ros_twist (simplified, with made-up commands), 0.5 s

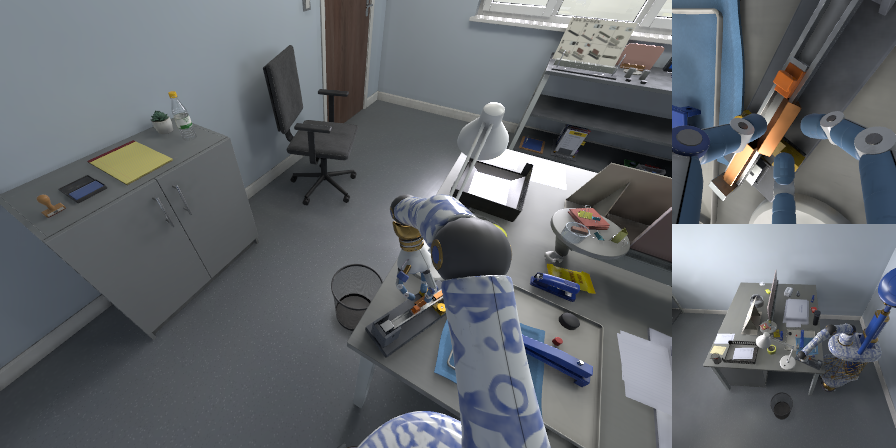R 480 209 68, -22 -43 -88, 41 78 -48, 32, tips 0 -24 147, 21 12 147, -21 12 147. Base. Head 31 46. Camera 9 193 764, 59 36 -72, 52 -85 0

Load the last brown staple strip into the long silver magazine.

twist: {linear: {x: -0.006, y: -0.008, z: -0.013}, angular: {x: 0.00, y: 0.00, z: 0.00}}
gripper: {position: 0.027}
thumb: {thumb_x: 0.000, thumb_y: 0.008, thumb_z: 0.000}
index: {index_x: -0.007, index_y: -0.003, index_z: 0.000}
middle: {middle_x: 0.006, middle_y: -0.005, middle_z: 0.000}
cmd_vel: {linear: {x: 0.000, y: 0.000}, angular: {z: 0.000}}
head: {pan: 0.00, tilt: 0.00}
